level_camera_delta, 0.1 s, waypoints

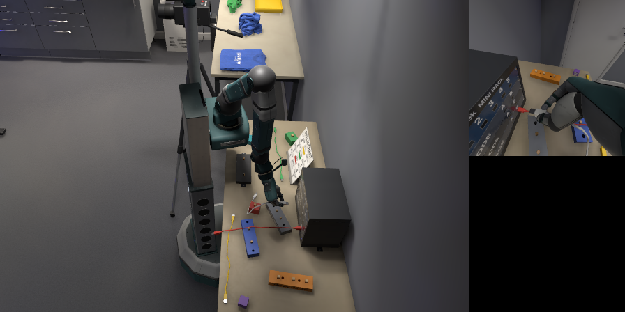R 228 1241 900, 55 83 5, -20 19 -96, 1, tips 14 35 123, 16 57 125, 7 45 63. Base. Camera 1423, 1 73 69, 100 -2 0

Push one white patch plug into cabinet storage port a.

R530584495486495493499t505529487i506470484m500500500 B500500500
